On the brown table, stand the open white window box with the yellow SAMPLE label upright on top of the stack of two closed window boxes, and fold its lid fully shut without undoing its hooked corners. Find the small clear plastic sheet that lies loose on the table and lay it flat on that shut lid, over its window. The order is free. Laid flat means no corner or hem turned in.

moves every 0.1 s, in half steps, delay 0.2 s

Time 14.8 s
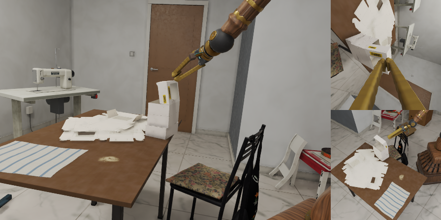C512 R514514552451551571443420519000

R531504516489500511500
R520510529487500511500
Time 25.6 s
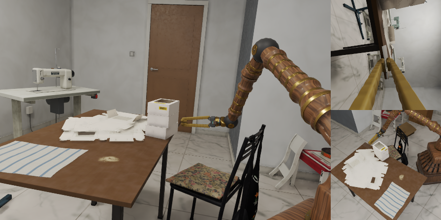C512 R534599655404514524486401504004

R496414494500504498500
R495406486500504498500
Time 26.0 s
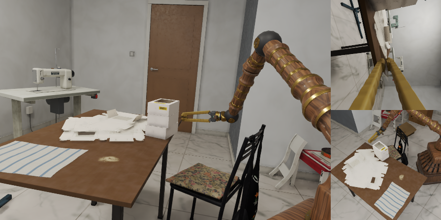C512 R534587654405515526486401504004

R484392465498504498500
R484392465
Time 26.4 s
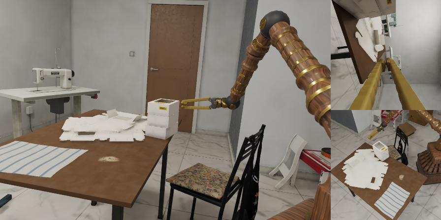C512 R531561647406517530484401505004

R477396453500502498500
R475404443500502498500
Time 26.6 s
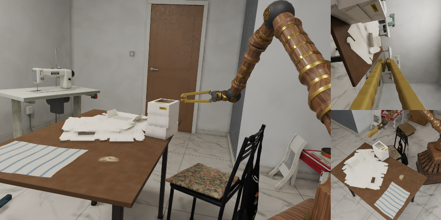C512 R530552644406518530483402505004

R470416430500502498500
R464430418500502498500
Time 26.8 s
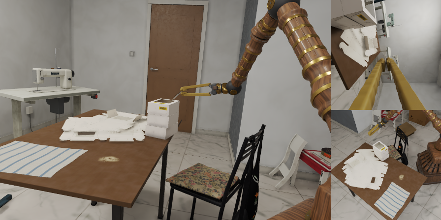C512 R526538637407519532482402506004

R459452408498502500500
R455470400498502500500
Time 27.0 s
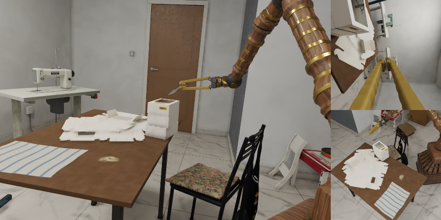C512 R523529629408519533482402506004

R452490396
R452502394500500498500
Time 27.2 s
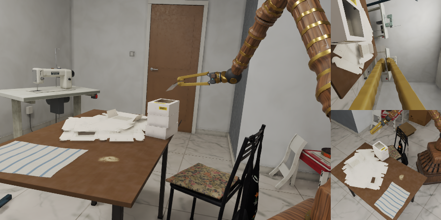C512 R518525618408520534482402507004

R454510394
R456512398
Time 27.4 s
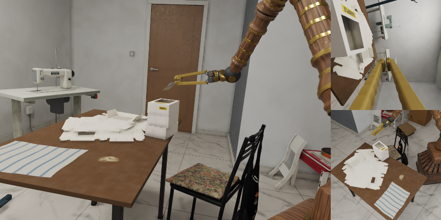C512 R513524607409520535482402507004

R461510414
R470508435
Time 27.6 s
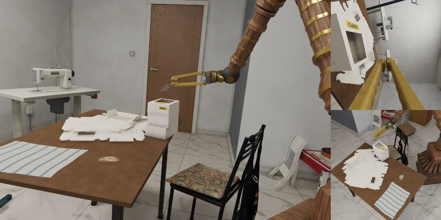C512 R508525595409520536481402507004

R484504465
hold
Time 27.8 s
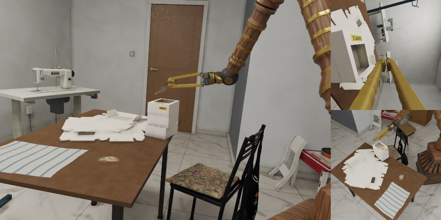C512 R504526586409520536481402507004

hold
R502500500500500500500
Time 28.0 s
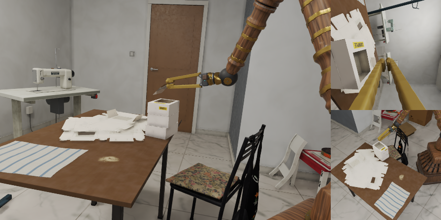C512 R503527583409520536481402507004

hold
hold
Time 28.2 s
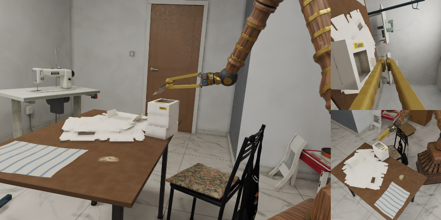C512 R503527583409520535481402507004

hold
R500524502498500498500
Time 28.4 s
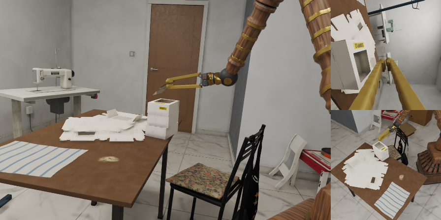C512 R503527583409520536481402507004

R502548502498500494500
R512552497498500492500
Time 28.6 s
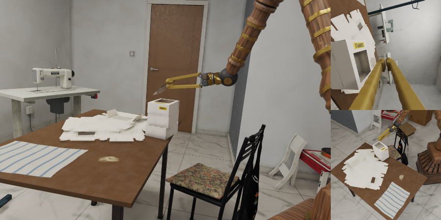C512 R503527583409520535481402507004

R520546493495500488500
R524540491493500482500
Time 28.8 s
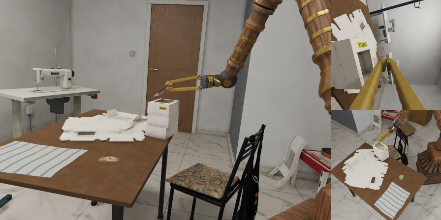C512 R503534583409523535478403508004

R524534491493500480500
R520526491491500478500
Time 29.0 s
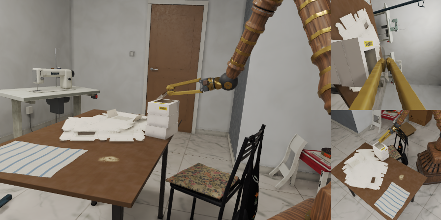C512 R506539583411528535474404510004

R516518493491500478500
R510508495495500484500
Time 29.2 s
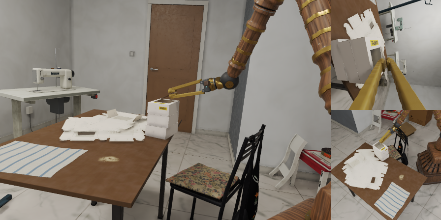C512 R509542582413535534467406513004

R502504498
R500500500
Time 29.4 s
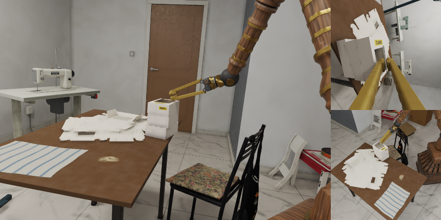C512 R510544581416543533460409515004

hold
hold
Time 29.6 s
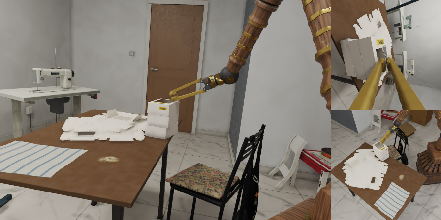C512 R510544581416544532459410516004

hold
R500500500500500500509
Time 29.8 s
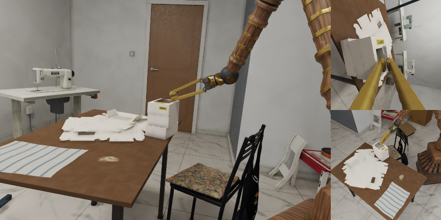C512 R510544581416544532459410516004

hold
hold
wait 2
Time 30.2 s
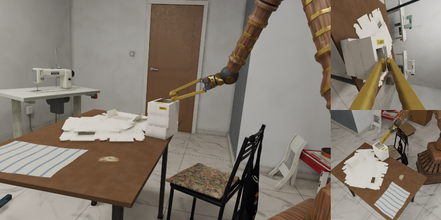C512 R510544581416544532459410516004

hold
R506498496
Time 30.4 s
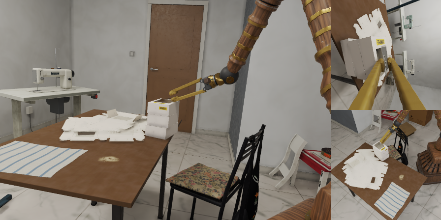C512 R510544581416544532459410516013

R518498491
R528500491498500498500
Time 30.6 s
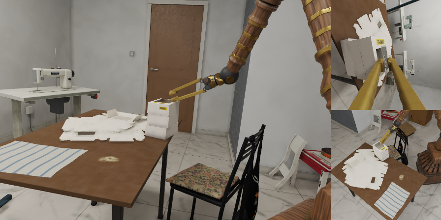C512 R511544581416544532459410516013

R529500488
R535496486498500496505
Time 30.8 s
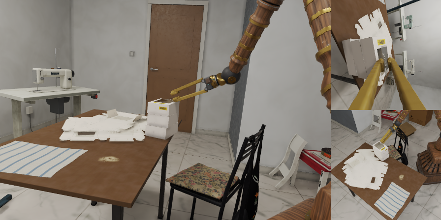C512 R513544580416544532459410516013

R547490483498500494500
R557474479495500490528
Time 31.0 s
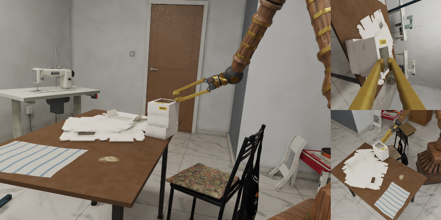C512 R517544578417546532457411517013

R565456472495500486500
R571444472495500484540
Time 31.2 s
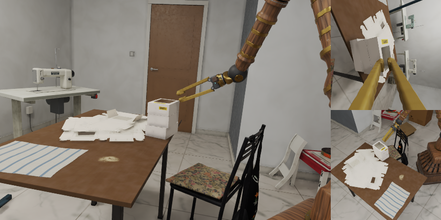C512 R522543576418548532456412517013

R571438472493500484540
R565444476493500484540
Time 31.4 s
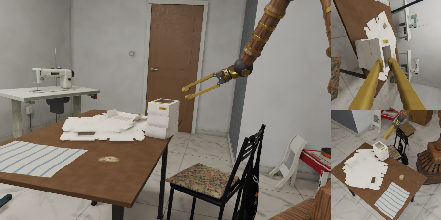C512 R529537573420552531451415519023

R551454481495500486540
R533470488497500490536
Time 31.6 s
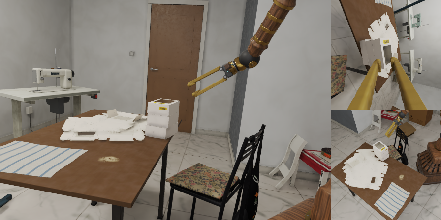C512 R537530570423557530447418521040

R512488495498500496500
hold
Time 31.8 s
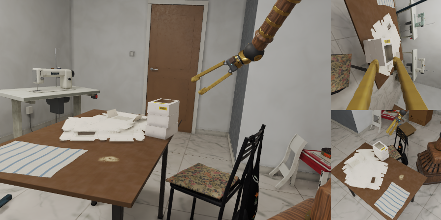C512 R542526568426561529443421522058

R498500500
hold
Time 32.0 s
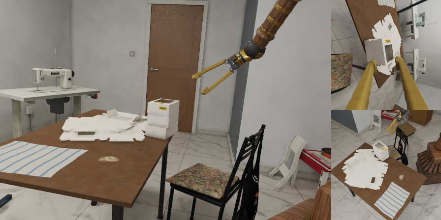C512 R543525568427562529443421522080

hold
hold
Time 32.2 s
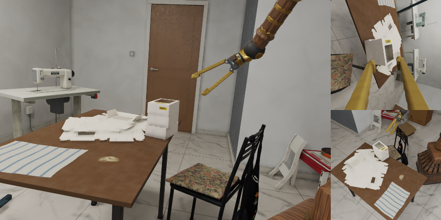C512 R543525568427562529443421522080

hold
hold
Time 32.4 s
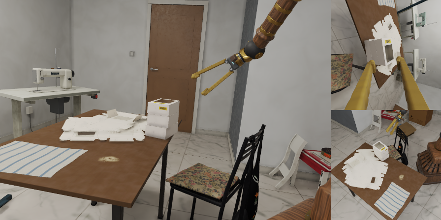C512 R543525568427562529443421522080

hold
hold
